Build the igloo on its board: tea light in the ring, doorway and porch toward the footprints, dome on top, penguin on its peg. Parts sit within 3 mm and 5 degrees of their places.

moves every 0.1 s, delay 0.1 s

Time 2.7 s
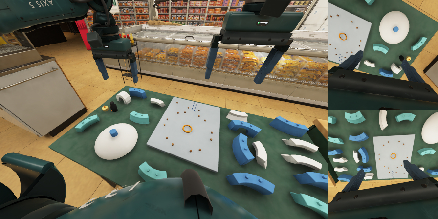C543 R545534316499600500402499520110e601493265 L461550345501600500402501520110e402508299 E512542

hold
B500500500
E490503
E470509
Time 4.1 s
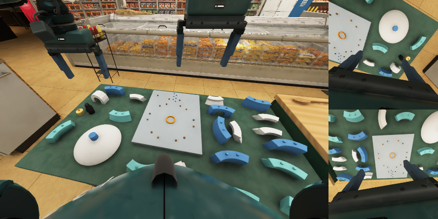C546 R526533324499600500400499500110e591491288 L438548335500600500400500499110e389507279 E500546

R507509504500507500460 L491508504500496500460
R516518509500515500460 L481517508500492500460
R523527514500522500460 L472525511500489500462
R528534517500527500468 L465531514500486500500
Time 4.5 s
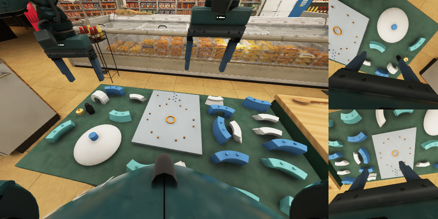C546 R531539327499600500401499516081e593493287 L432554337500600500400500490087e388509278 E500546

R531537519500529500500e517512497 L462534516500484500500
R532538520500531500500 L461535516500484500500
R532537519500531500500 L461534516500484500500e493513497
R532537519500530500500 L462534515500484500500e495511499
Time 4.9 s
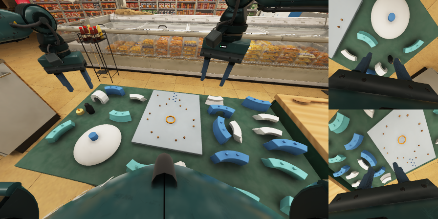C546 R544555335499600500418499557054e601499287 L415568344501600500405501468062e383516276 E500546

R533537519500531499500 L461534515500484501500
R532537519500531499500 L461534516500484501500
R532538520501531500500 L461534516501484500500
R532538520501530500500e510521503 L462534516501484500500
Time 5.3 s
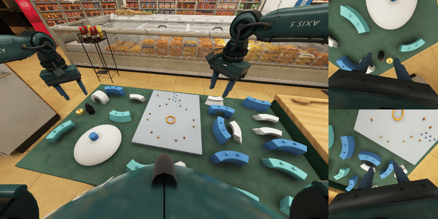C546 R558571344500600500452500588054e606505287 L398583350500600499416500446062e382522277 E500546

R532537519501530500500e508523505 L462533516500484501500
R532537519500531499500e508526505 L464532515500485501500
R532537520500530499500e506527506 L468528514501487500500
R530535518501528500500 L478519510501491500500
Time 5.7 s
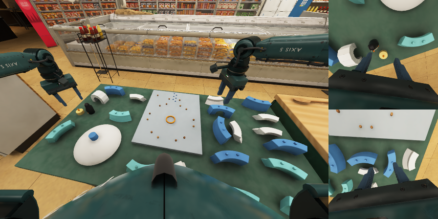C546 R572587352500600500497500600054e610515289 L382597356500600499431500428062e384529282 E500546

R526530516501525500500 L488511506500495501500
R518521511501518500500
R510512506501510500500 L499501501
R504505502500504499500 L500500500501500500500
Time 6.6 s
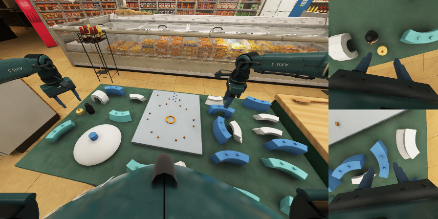C546 R582599359500600500530500595054e610524292 L377602359500600500436500423062e386532286 E500546

L500514500
L501525501
L501532501
L500532500
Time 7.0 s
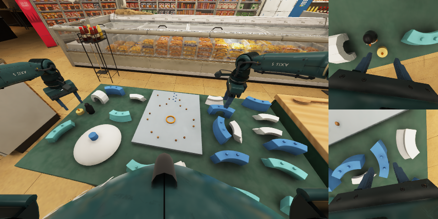C546 R582599359500600500530500595054e610524292 L378607359500600500436500423062e386535287 E500546

L500525500
L500515500
L500508500
hold
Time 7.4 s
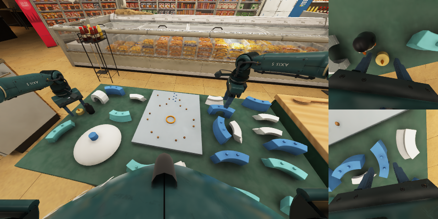C546 R582599359500600500530500595054e610524292 L378618359500600500436500423062e388540288 E500546

hold
L500500500500500499460
L500500500500500499460
L500500500500500500460
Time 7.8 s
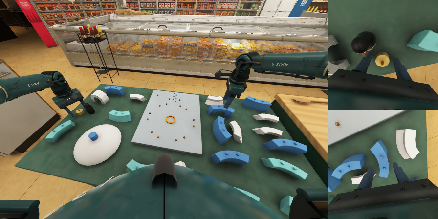C546 R582599359500600500530500595054e610524292 L378619359500600500436500423062e388541288 E500546

L500500500500500500460
L500500500500500500460
L500500500500500500463
hold
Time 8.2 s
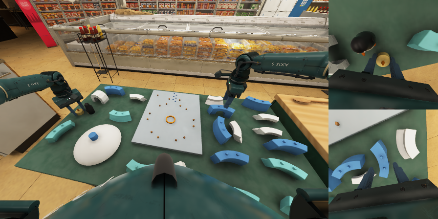C546 R582599359500600500530500595054e610524292 L377619359501600500436501423036e388541288 E500546

hold
L500497500
L500491500e499492499
L500478500
R501500500 L501466500
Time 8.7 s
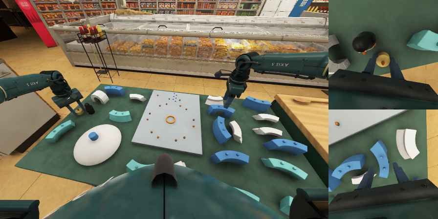C546 R582600359500600500530500595054e610524292 L378618359501600500436500423036e388540288 E500546

L506459499
L513458498
L528468496
L541481495
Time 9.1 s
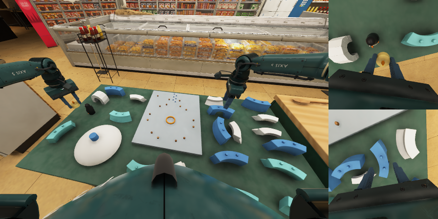C546 R582600359500600500530500595054e610524292 L380602359501600501436501423036e385533285 E500546

L550492494e502488499
L554498493e505490503
L555501493e507493506
L555501493e510493510
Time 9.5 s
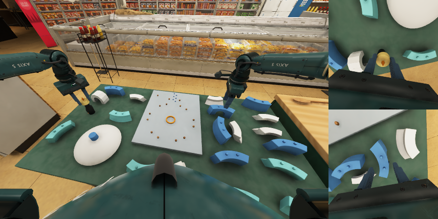C546 R582599359500600500530500595054e610524292 L401596356500600500436500423036e386526284 E500546

L555502493
L555502493
L555502493
L555502493
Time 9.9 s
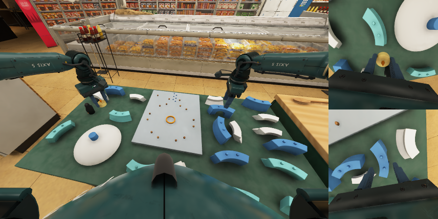C546 R582599359500600500530500595054e610524292 L425597353500600500436500423036e391524289 E500546

L555502492e524494519
L555502493e527494519
L555502493e530496520
L555502493e531498519
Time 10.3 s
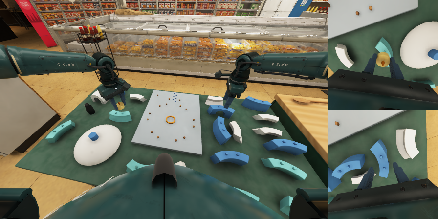C546 R582599359500600500530500595054e610524292 L449598351500600500436501423036e401522297 E500546

L554503493e534500519
L554506493e537501518
L554508494
L554511493
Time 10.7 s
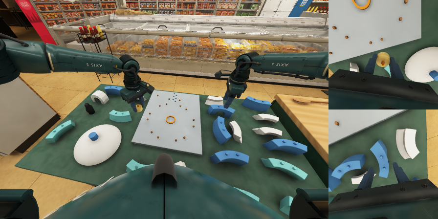C546 R582599359500600500530500595054e610524292 L472599348500600500436500423036e415521305 E500546

L553513493500500500500
L552513494
L550513494
L544512494
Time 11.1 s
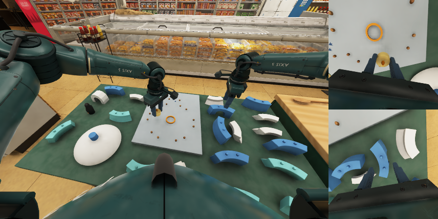C546 R582599359500600500530500595054e610524292 L496605345500600500436500423036e434525311 E500546

L532508496e530505502
L518504498
L507501500
L502501500
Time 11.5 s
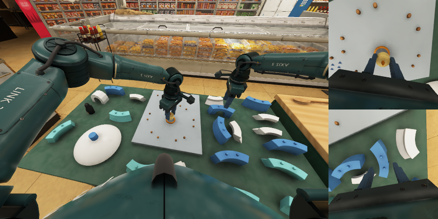C546 R582599359500600500530500595054e610524292 L510608343500600500436500423036e446528312 E500546

hold
hold
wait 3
L500501500
L500504501
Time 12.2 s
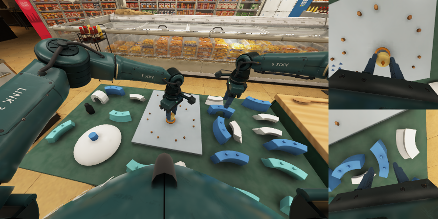C546 R582599359500600500530500595054e610524292 L510609343501600500436500423036e447528312 E500546

L500508502
R500501500 L500510501
R499506501501500501500 L500509500
R499513501 L500507500501500499500
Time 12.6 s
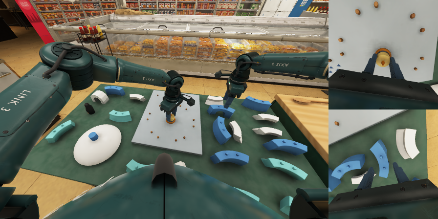C546 R582600359500600500530500595054e610524292 L510612344500600500436500423036e447530312 E500546

R499520500 L500506500
R499523500e501517503 L500505500
R500517500 L500504500
R501509500 L500503500
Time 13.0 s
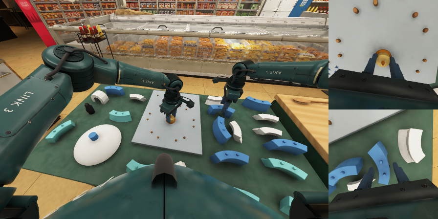C546 R582608359499600501530499595054e610528293 L510614344501600501436502423036e447531312 E500546

R500503501501500500500
hold
hold
R500500500500500500460
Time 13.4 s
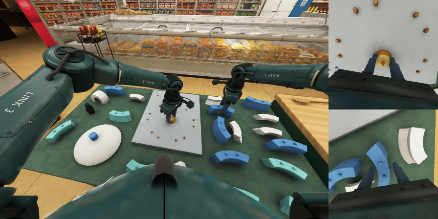C546 R582610359499600502530499595054e611530293 L510615344501600501436502423036e447532313 E500546

R500500500500500500460
R500500500500500500460
R500500500500500500461
hold
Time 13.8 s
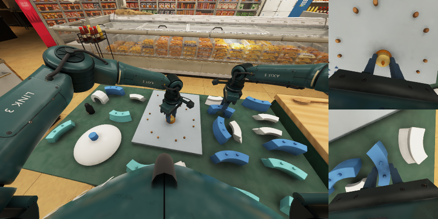C546 R582610359499600502530499595033e611530293 L510615344501600501436502423036e447532313 E500546

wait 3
L500501500499500500519
hold
L500501500500500500500
hold
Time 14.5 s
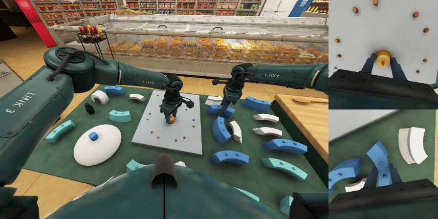C546 R582610359499600502530499595033e611530293 L510615344501600500436501423048e448532313 E500546

hold
hold
R500498500 L500498500
R500495500 L500496500
R500486500 L499488500
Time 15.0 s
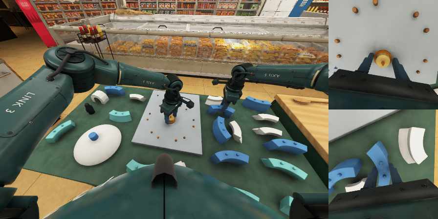C546 R582609359499600502530499595033e611530293 L510615344501600500436501423055e447532313 E500546

R500474500 L498478499500499500500
R497464500 L492473494500497500500
R492460501 L483476487500495500500
R483466504500499500500 L472483480500493500500
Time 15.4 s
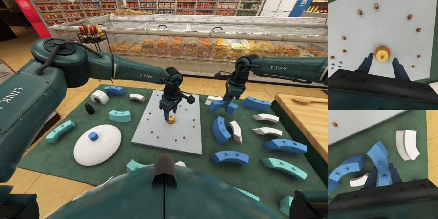C546 R581599359499600502530499595033e611526291 L509607343501600500437501422055e444527312 E500546

R469478507499498500500 L463490474499491501500
R457490509499498500500 L458496471499490501500
R450497510500498500500e469494521 L457498470499489500500e459484486
R448499510500497500500 L457498469499489500500
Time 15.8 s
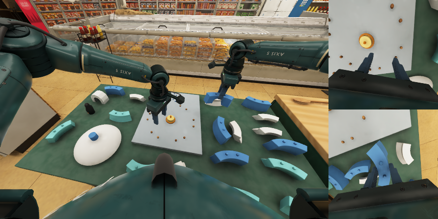C546 R569589362499600501528499596033e605522296 L495602332501600501447501415055e429519308 E500546

R448500511500497500500 L458497468499489501500
R448502511500497500500 L458498469499489501500
R449506510501497500500 L458498470499489501500
R450510510501497500500 L459498471499490500500
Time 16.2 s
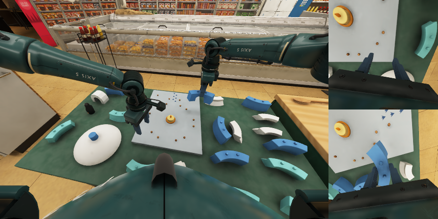C546 R547589366500600500524500597033e589521305 L476600319501600500462501407055e411514300 E500546

R451514510500498500500 L463498473499491500500
R452516510500498500500 L471498478499493501500
R457516509500498500500 L482499487500496501500e480508486
R467513507501498500500 L491500494500498501500e488509493
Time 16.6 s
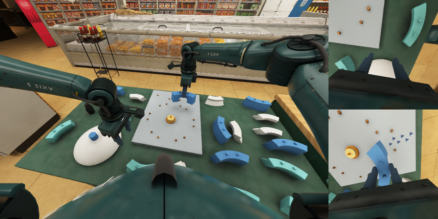C546 R525595370500600500521500598033e571527311 L461599308501600500475500403055e395513289 E500546

R478509505
R490504503 L500500499
R497501501500499501500
hold
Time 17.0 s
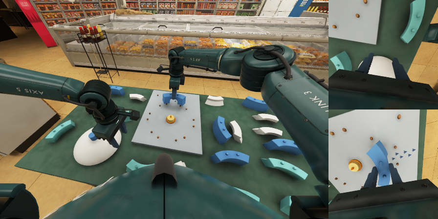C546 R515599372500600501519499598033e560531313 L459599306500600500477500403055e392516287 E500546

R500500500500500500500
hold
hold
hold
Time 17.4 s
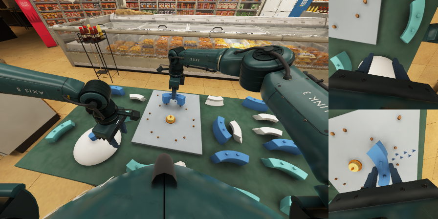C546 R515599372499600501518499598033e560531313 L459599306500600500477500403055e392516287 E500546

hold
R501501500
R501503500
R501507500
R501510500500500499500
R500510500
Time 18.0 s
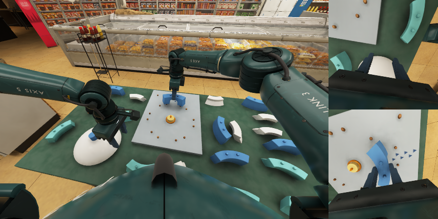C546 R515601372500600501518500598033e560532313 L459599306500600500477500403055e392516287 E500546

R500508500
R500506500
R500505500
R500503500
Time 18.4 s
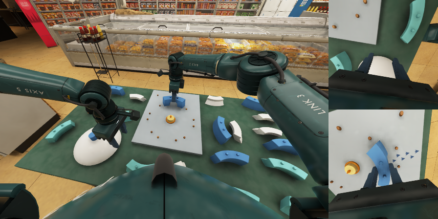C546 R515604372500600501518499598033e559534313 L459599306500600500476500403055e392516287 E500546

R500502499
hold
hold
R500502500
hold
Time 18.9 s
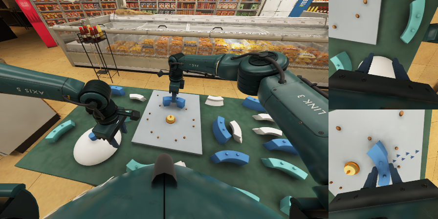C546 R515605372500600501519499598033e560534313 L459599306500600500477500403055e392516287 E500546

hold
R500500500500500500500
hold
hold
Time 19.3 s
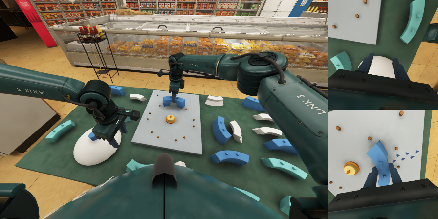C546 R515605373500600501518499598033e560535313 L459599306500600500477500403055e392516287 E500546

hold
R500500500500500500516
hold
hold
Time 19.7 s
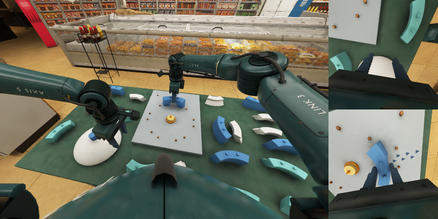C546 R515605372500600501518499598039e560535313 L459599306500600500476500403055e392516287 E500546

hold
R500499500 L501500500
R500497500 L505500500
R501492500 L514500500
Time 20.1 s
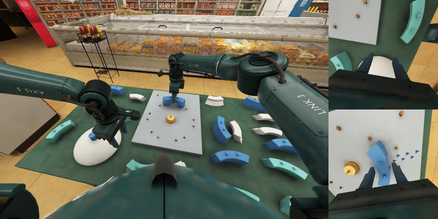C546 R515605372500600501518499598049e560535313 L459599306500600500477500403055e392516287 E500546

R505483499 L527500499
R515479499499502500500 L538500499
R529482499499504500500 L546500499e543495528
R541490498500505500505 L549500498e548495526
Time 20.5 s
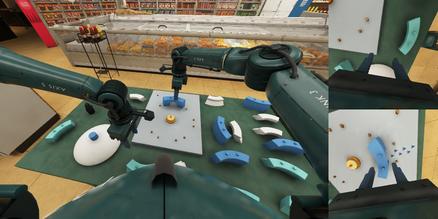C546 R520598372500600500520500598049e563531313 L472599306500600500476500403055e402514295 E500546

R550496498500506500500 L551500498500499499500e549497522
R553501498500507500500 L551500498e549499518
R554502498500507500500 L551500498
R554502497500507500500 L551500498
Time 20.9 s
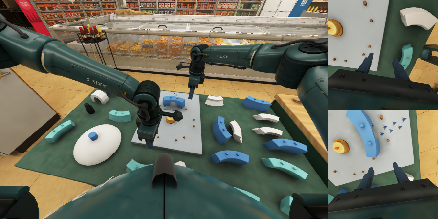C546 R541596371500600501529499596054e579527310 L494599305500600500477500403055e423513305 E500546

R554502497500507500500 L551500499
R554502498500507500500 L551500499
R554502498499507500500 L551500498
R554502497499507500500 L549500498
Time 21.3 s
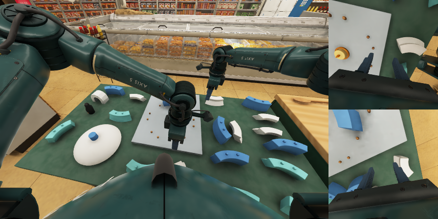C546 R564597371499600501539499592054e594527304 L516599304500600499477499403055e444516309 E500546

R553502497500507499500e521500487 L544500499
R554502498500507499500e518499487 L537500499501500499500
R553501498500507500500 L524500499
R554502498500507500500 L513500500
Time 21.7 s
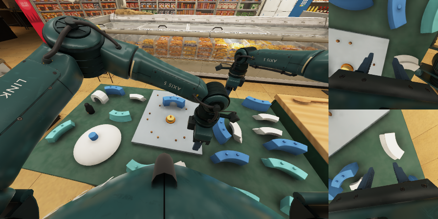C546 R588598370500600501549499587054e604528298 L534599304501600500478500403055e462519308 E500546

R554503498500507500500
R552502498500506500500
R548501498500506500500
R541501498500505499500 L500500500
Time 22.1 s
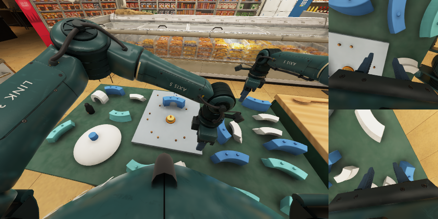C546 R611599369499600501557500582054e609531294 L536599304501600500478500403055e465520308 E500546

R527501499500504499500
R514501500
R505500500
hold
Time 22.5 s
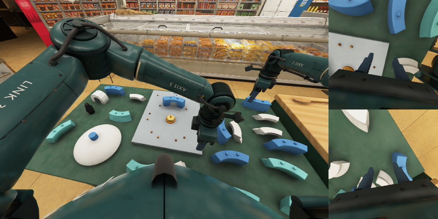C546 R621599368500600501561500579054e610534294 L536599304501600500478500403055e465520308 E500546

hold
hold
B499498501
B497493504
B495487507
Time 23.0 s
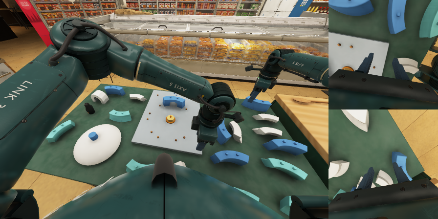C546 R621599368500600501561499579054e610534294 L536599303501600500478500403055e465520308 E500546

B492481510
B490475513
B489471516
B488468518
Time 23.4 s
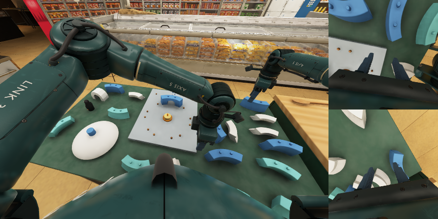C546 R621599368500600501561499579054e609534294 L536599304501600500478500403055e464520309 E500546

B487466519
B486464519
B486464519
B486465519
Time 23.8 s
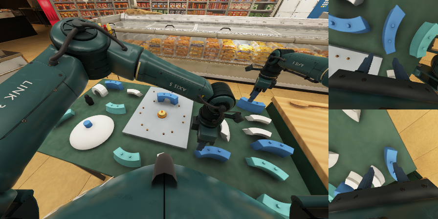C546 R621599368500600501561499579054e608534294 L536599304501600500478500403055e463520309 E500546

B487467518
B488470517
B490473515
B492478512
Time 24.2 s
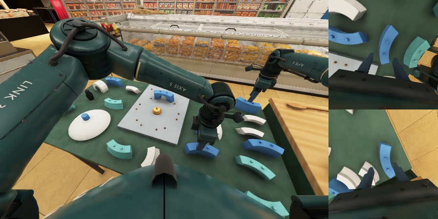C546 R621599368500600501561499579054e609534294 L536599304501600500478500403055e463520309 E500546

B494483509
B495489506
hold
hold
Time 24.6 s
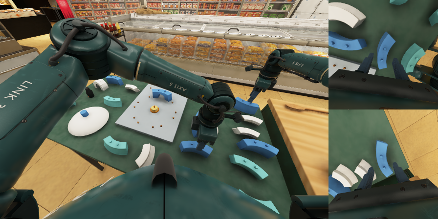C546 R621599368500600501561499579054e609534294 L536599304501600500478500403055e464520308 E500546

hold
hold
hold
hold
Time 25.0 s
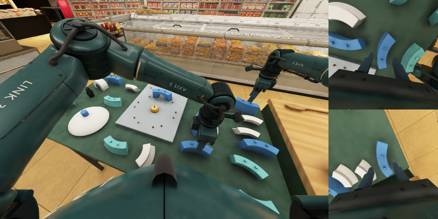C546 R621599368500600501561499579054e610534294 L536599304501600500478500403055e465520308 E500546

hold
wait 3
R499507501 L500507500
R498514501 L501514500
R498522501 L501522500500501500500
